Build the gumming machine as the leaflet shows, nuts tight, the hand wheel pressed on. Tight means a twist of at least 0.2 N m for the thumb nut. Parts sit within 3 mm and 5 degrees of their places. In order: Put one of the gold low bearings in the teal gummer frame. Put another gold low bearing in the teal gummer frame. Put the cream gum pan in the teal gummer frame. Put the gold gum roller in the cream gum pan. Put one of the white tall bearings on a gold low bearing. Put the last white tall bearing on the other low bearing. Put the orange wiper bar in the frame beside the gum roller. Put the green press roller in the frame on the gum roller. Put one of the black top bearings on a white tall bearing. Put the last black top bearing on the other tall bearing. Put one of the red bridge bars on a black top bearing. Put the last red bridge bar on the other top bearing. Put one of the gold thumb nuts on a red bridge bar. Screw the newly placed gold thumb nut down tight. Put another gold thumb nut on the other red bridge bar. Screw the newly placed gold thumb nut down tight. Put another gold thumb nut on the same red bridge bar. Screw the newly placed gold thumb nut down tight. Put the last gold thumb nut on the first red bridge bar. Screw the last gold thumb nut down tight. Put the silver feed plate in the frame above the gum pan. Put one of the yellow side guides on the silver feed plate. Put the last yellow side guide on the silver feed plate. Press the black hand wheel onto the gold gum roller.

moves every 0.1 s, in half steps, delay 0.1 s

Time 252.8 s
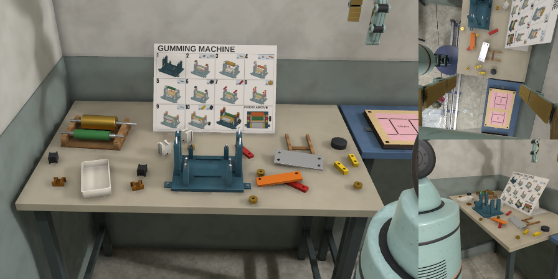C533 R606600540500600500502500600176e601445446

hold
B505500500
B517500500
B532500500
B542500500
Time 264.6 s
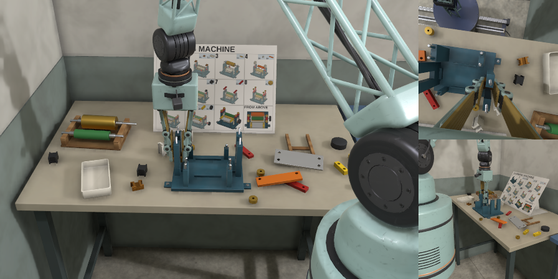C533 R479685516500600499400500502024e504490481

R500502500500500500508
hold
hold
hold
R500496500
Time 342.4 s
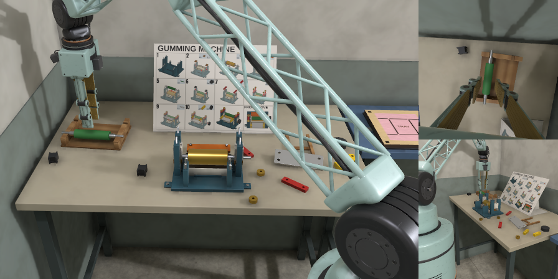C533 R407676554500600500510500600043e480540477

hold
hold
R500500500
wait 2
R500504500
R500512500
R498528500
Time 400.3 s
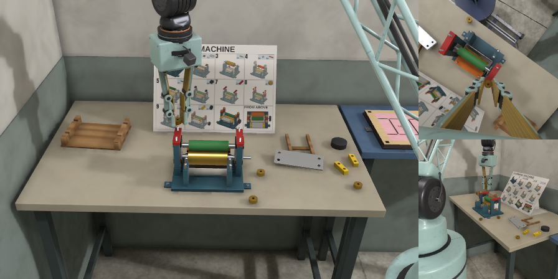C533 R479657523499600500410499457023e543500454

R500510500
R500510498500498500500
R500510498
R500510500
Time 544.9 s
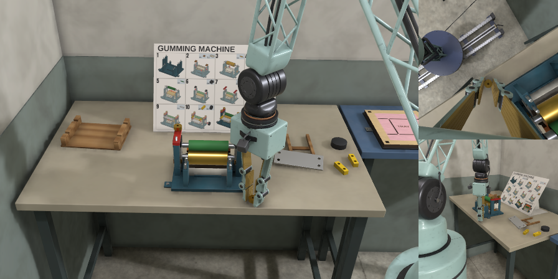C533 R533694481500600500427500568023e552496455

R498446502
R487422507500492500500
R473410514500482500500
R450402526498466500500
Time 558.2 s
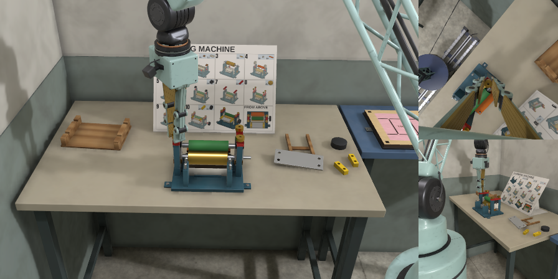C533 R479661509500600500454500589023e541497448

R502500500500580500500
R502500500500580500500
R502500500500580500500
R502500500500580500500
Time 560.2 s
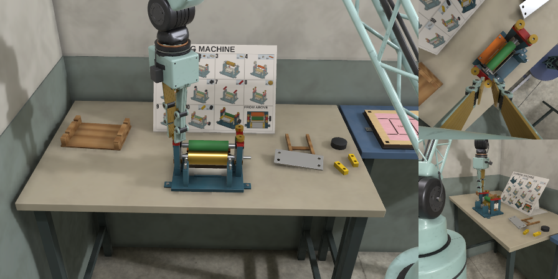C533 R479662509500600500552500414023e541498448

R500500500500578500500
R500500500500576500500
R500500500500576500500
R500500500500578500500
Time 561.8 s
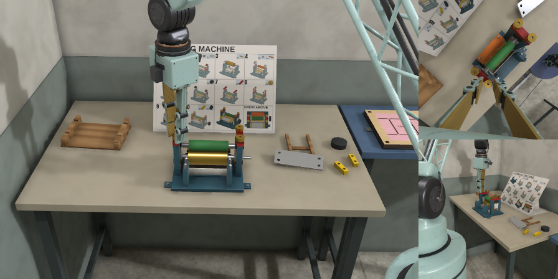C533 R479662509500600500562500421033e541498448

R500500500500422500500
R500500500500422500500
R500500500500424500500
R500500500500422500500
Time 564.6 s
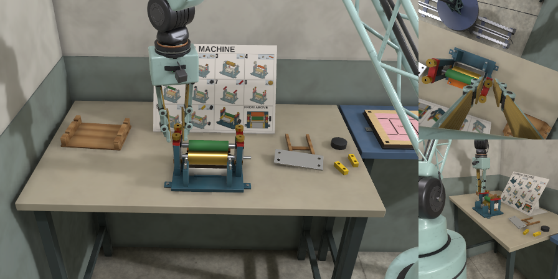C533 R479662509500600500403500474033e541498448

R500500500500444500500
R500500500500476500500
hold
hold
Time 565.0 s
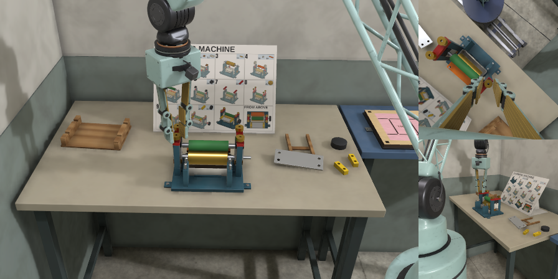C533 R479662509500600500417500444033e541498448

R500500500500534500480
R500500500500566500500
R500500500500578500500
R500500500500578500500
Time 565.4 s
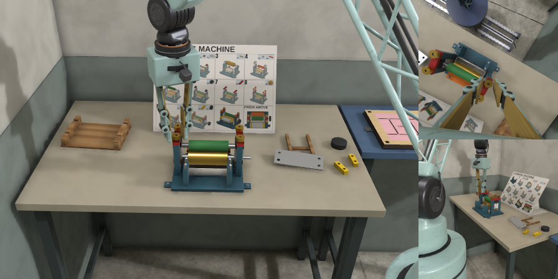C533 R479662509500600500404500473029e541498448

R500500500500578500500
R500500500500578500500
R500500500500578500500
R502500500500580500500
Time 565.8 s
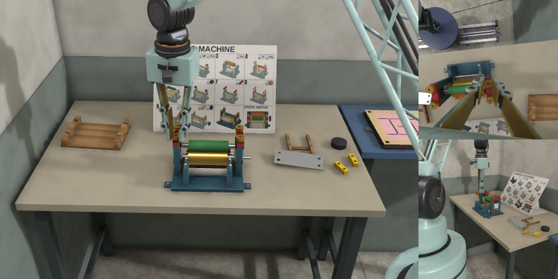C533 R479662509500600500406500533023e541498448

R502500500500580500500
R502500500500580500500
R502500500500580500500
R502500500500580500500
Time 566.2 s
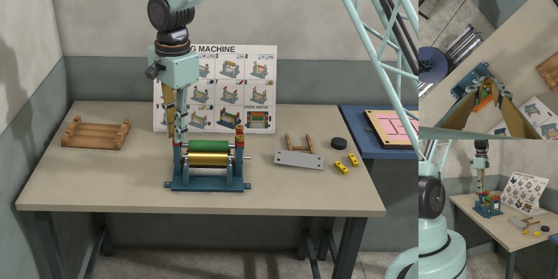C533 R479662509500600500443500582023e541498448

R502500500500580500500
R502500500500580500500
R502500500500580500500
R502500500500580500500
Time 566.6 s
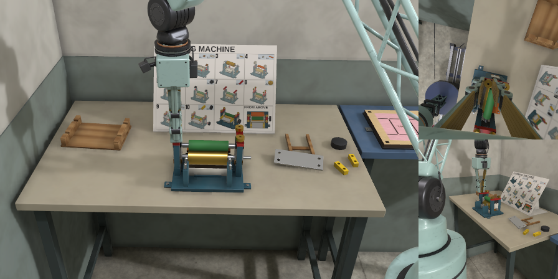C533 R479662509500600500502500600023e541498448

R502500500500580500500
R502500500500580500500
R502500500500580500500
R502500500500580500500
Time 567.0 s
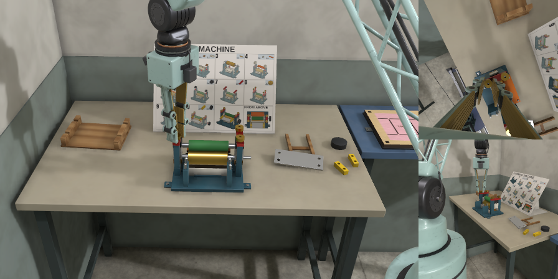C533 R479662509500600500560500580023e541498448

R502500500500580500500
R502500500500580500500
R500500500500580500500
R500500500500580500500
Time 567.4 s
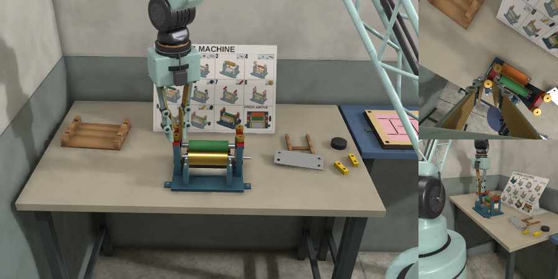C533 R479662509500600500595500530023e541498448

R500500500500580500500
R502500500498580500500
R500500500498580500500
R500500500500580500500
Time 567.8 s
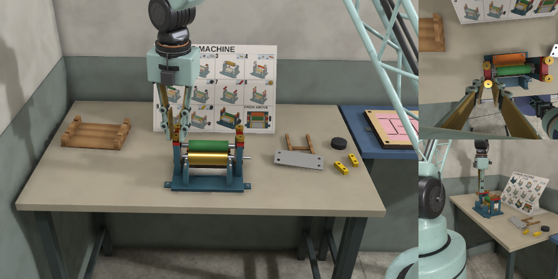C533 R479662509500600499595500469023e541498448

R500500500500578500500
R500500500500578500500
R500500500500578500500
R500500500500576500500
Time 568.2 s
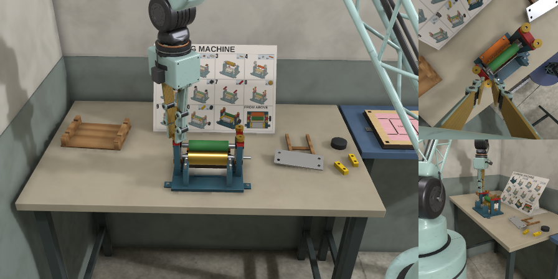C533 R479662509500600500560500420023e541497448

R500500500500576500500
R500500500500578500500
R500498500500578500500
R500498500500576500500
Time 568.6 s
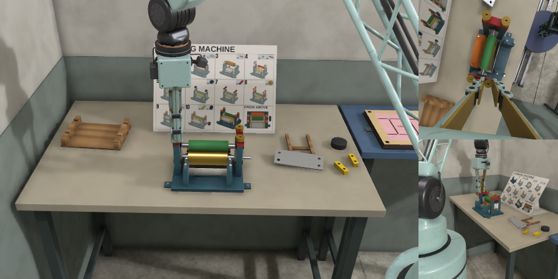C533 R479662509500600500504500400023e541497448

R500498500500576500500
R500498500500578500510
R500498500500536500509
R500500500500470500500
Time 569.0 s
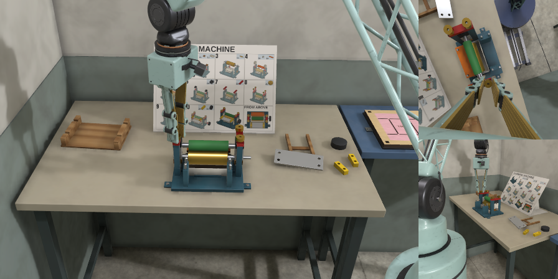C533 R479662509500600500450500413029e541497448

R500500500500432500500
R500500500500422500500
R500500500500422500500
R500500500500422500500
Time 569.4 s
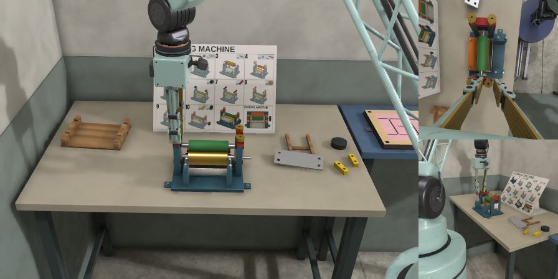C533 R479662509500600500498500400032e541497448

R500500500500422500500
R500500500500422500500
R500500500500422500500
R500500500500424500500
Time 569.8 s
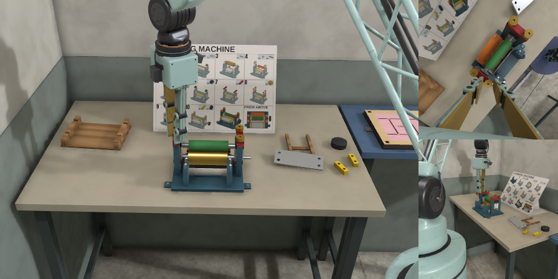C533 R479662509500600500555500417032e541497448

R500500500500424500500
R500500500500422500500
R500500500500422500500
R500500500500422500500
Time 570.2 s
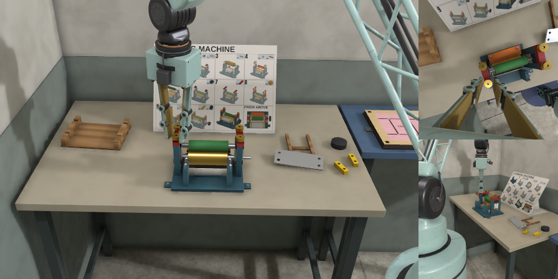C533 R479662509499600500593501463032e541497448

R500500500500422498500
R500500500500422498500
R500500500500420500500
R502502500500420500500
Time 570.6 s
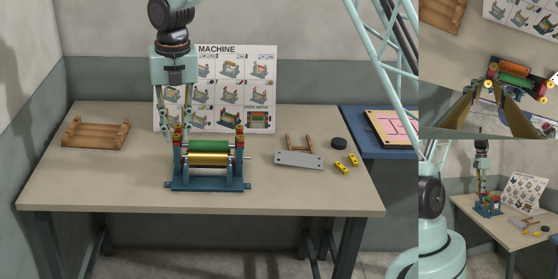C533 R479662509500600500597500523032e541498448

R500500500500420500500
R498500500500420500500
R500500500500420500500
R500500500500420500500
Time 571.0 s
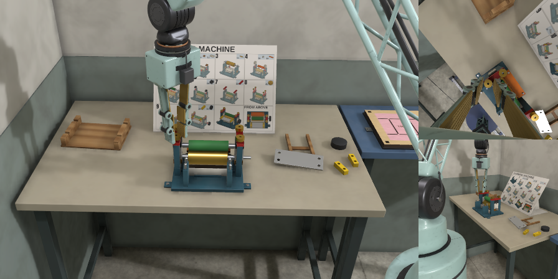C533 R479662509500600500565500576032e541498448

R500500500500420500500
R500500500500420500500
R500500500500420500500
R500500500500420500500
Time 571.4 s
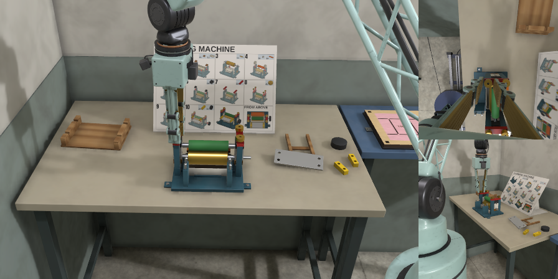C533 R479662509500600500509500600032e541498448

R500500500500420500500
R500500500500420500500
R500500500500422500500
R500500500500422500500
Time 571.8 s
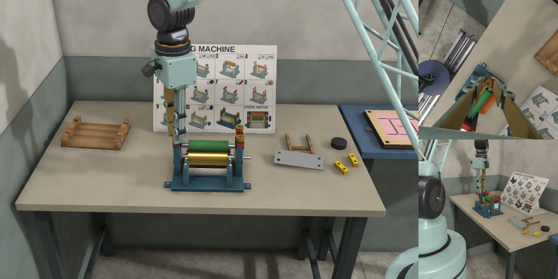C533 R479662509500600500449500586032e541498448

R500500500500422500500
R500500500500424500500
R500500500500424500500
R500500500500422500500
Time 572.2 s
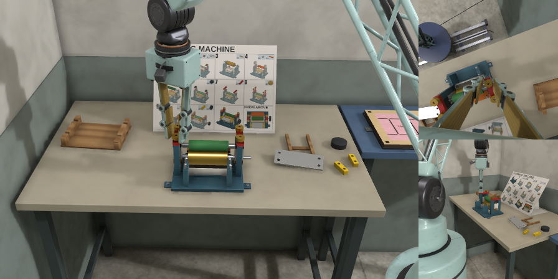C533 R479662509500600500409500542032e541498448

R500500500500422500500
R500500500500422500500
R500500500500424500500
R500500500500424500500
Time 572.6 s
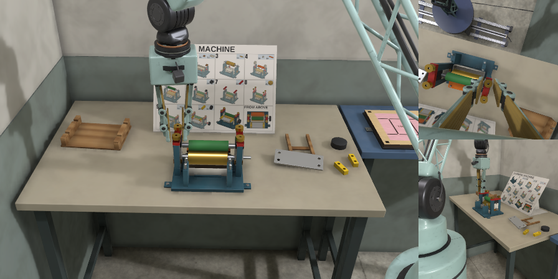C533 R479662509500600500402500483032e541498448

R500500500500426500500
R500500500500452500500
hold
hold
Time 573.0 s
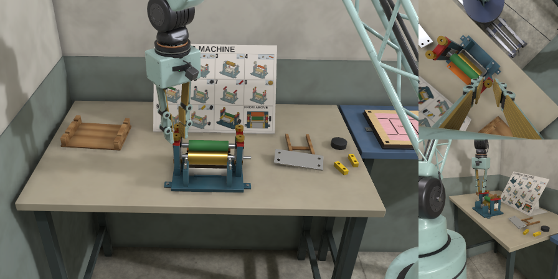C533 R479662509500600500418500442032e541498448

R500500500500534500480
R500500500500568500500
R500500500500578500500
R500500500500578500500
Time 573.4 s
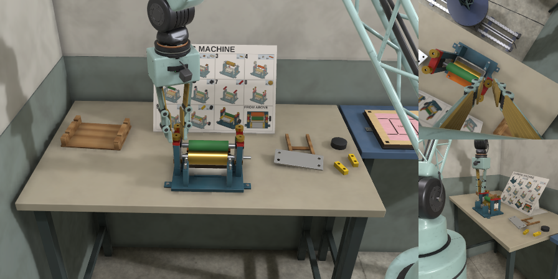C533 R479662509500600500404500472024e541498448

R500500500500578500500
R500500500500578500500
R502500500500578500500
R502500500500578500500
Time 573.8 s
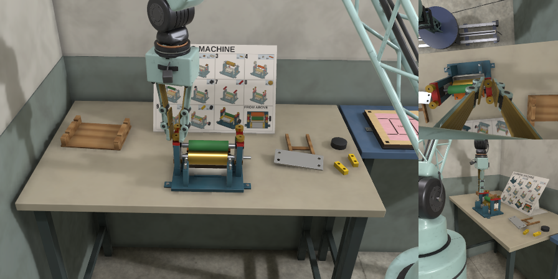C533 R479662509500600500405500532023e541498448

R500500500500576500500
R500500500500576500500
R500500500500578500500
R502500500500578500500
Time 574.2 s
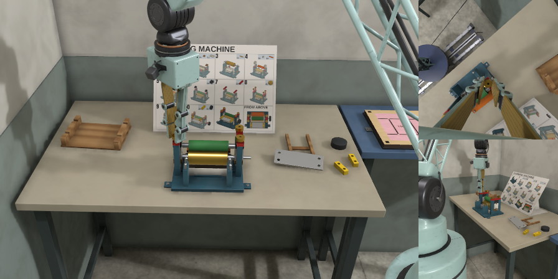C533 R479662509500600500440500580023e541498448

R502500500500580500500
R502500500500580500500
R500500500500580500500
R500500500500580500500
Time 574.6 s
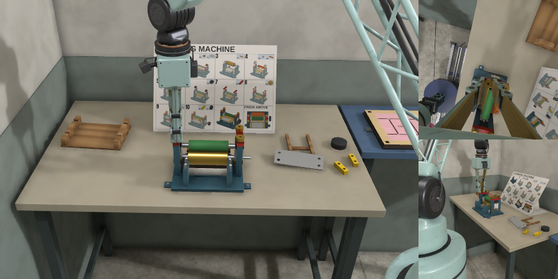C533 R479662509500600500498500600023e541498448

R500500500500580500500
R502500500500580500500
R502500500500580500500
R500500500500582498500
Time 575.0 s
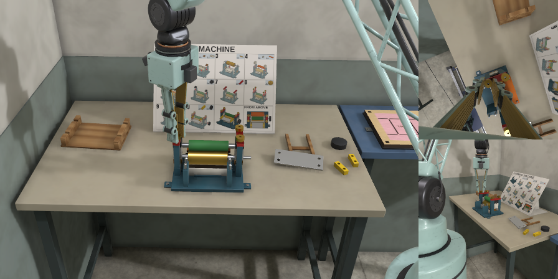C533 R479662509500600500557501582023e541498448

R500500500500582498500
R500500500500580500500
R502500500502580500500
R502500500500580500500
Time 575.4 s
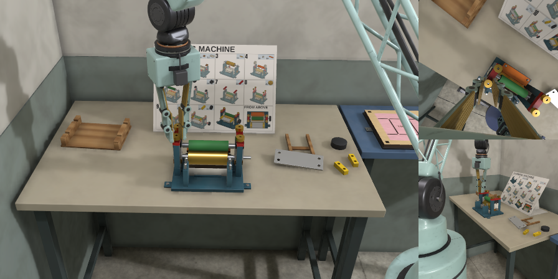C533 R479662509500600500594500533023e541498448

R500500500500578500500
R500500500500578500500
R500500500500578500500
R500500500500578500500
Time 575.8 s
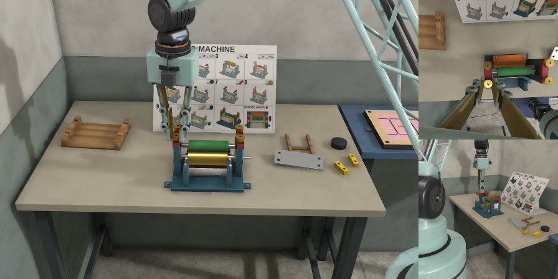C533 R479662509500600500596500472023e541498448

R500500500500578500500
R500500500500578500500
R502500500500578500500
R500500500500576500500
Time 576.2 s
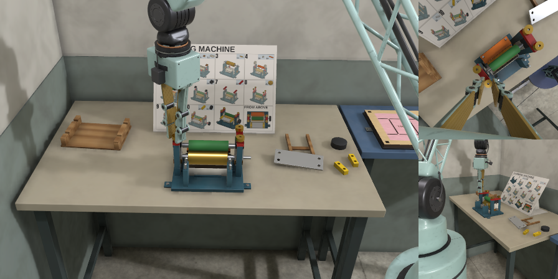C533 R479662509500600500563500423023e541498448

R500500500500576500500
R500500500500578500500
R500500500500578500500
R500500500500578500500
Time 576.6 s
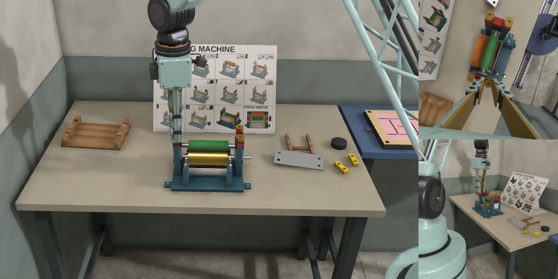C533 R479662509500600500508500400023e541498448

R500500500500576500500
R502500500500576500500
R502500500500552500510
R500500500500490500509
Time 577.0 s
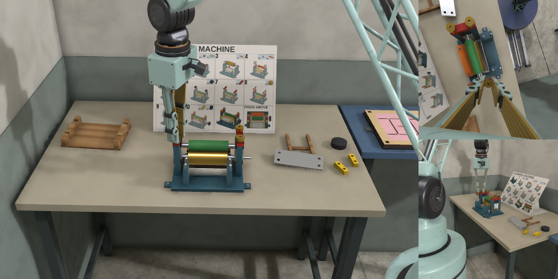C533 R479662509500600500453500412023e541498448

R500500500500440500500
R500500500500422500500
R500500500500418500500
R500500500500420500500
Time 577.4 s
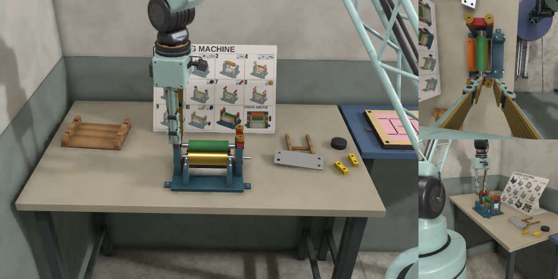C533 R479662509500600500494500400033e541498448

R500500500500420500500
R500500500500420500500
R500500500500422500500
R500500500500422500500
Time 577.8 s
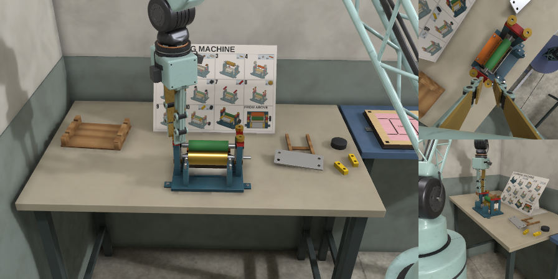C533 R479662509500600500553500415032e541498448

R500498500500420500500
R500500500500420500500
R500500500498422500500
R500500500498422500500
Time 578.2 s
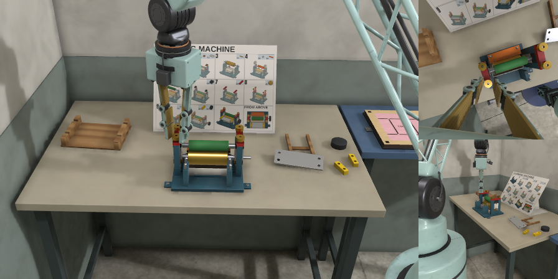C533 R479662509500600500592500462032e541497448

R500500500500422500500
R500500500500420500500
R500500500500420500500
R500500500500422500500
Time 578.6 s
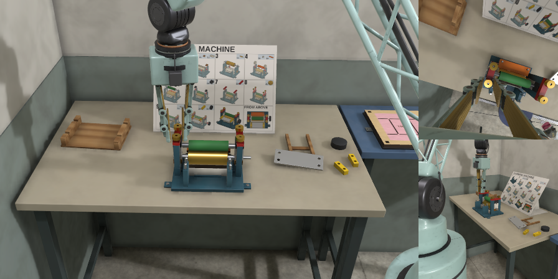C533 R479662509500600499597500522032e541498448

R500500500500422500500
R500500500500422500500
R500500500500422500500
R500500500500420500500
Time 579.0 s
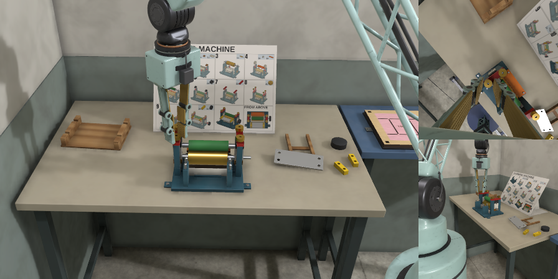C533 R479662509500600500567500574032e541498448

R500500500500420500500
R500500500500422500500
R500500500500422500500
R500502500500420500500
